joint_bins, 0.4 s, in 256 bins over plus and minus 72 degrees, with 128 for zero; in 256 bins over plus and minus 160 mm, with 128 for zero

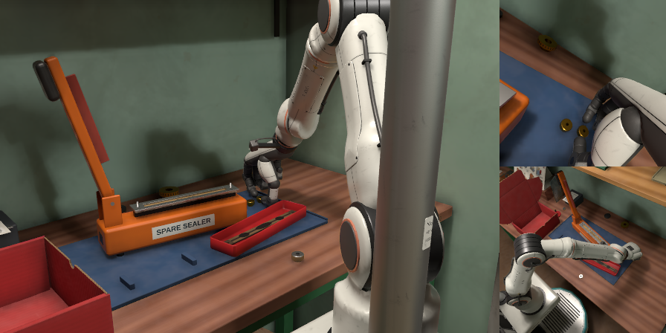R joints 30 25 106 41 20 -67, 655 -259 10, 3 -1 -100, 99 -16 3, 16, tips 24 40 155, 25 93 156, 9 62 105, -14 57 94, -30 56 84. Torso joints 459. Camera -309 541 507, 75 -59 -30, -62 -78 -1

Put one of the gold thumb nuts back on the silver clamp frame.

128 129 128 130 128 127 31 128 128 128 128 128 128 128 128 128 128 128 128 128 128 128 128
